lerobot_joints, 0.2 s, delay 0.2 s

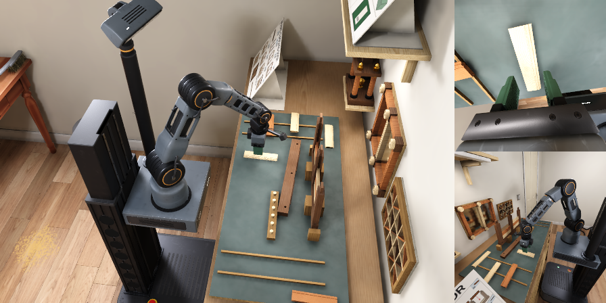R joints -41 23 113 0 43 43, 373 275 73, 1 0 -100, -3 -100 0, 46. Torso joints 502. Base. Camera 477 -956 1322, -13 68 -72, 99 16 -3
{"j1.pos": -41.3, "j2.pos": 23.3, "j3.pos": 113.0, "j4.pos": -0.1, "j5.pos": 43.4, "j6.pos": 43.2, "grip.pos": 49, "t1.pos": 501.6, "forward.pos": 0.0, "left.pos": 0.0, "turn_left.pos": 0.0}

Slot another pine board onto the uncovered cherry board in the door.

{"j1.pos": -41.4, "j2.pos": 23.7, "j3.pos": 112.9, "j4.pos": -0.1, "j5.pos": 43.2, "j6.pos": 43.0, "grip.pos": 49, "t1.pos": 501.6, "forward.pos": 0.0, "left.pos": 0.0, "turn_left.pos": 0.0}
